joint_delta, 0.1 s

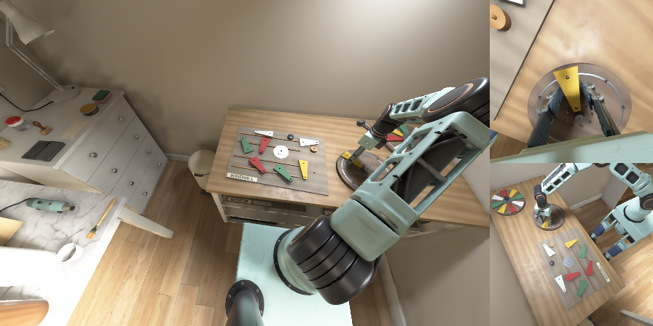R joints 44 60 17 74 -21 49 -68, 535 -334 822, 0 0 -100, 73 -68 0, 48. Torso joints 385. Base. Camera -11 145 1507, 53 8 -84, 14 -99 0

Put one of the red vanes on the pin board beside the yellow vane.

R502486503505503508499506 B500500500
